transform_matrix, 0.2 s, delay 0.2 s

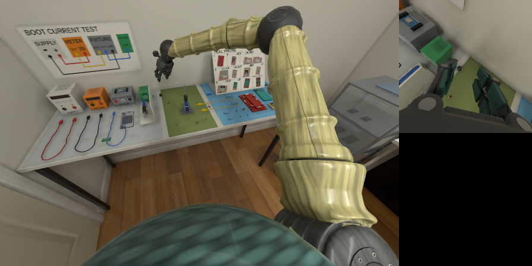R 1030 -66 973, 59 22 -78, 36 -93 1, 46. Base. Camera 126 -25 1371, 65 -21 -73, -31 -95 0
matrix: 0.720 0.364 0.591 1.030 0.289 -0.931 0.222 -0.066 0.631 0.011 -0.775 0.973; gripper: 0.046
base: 0.000 0.000 0.000

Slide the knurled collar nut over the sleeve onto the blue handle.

matrix: 0.705 0.471 0.530 1.073 0.382 -0.882 0.275 -0.043 0.597 0.009 -0.802 0.899
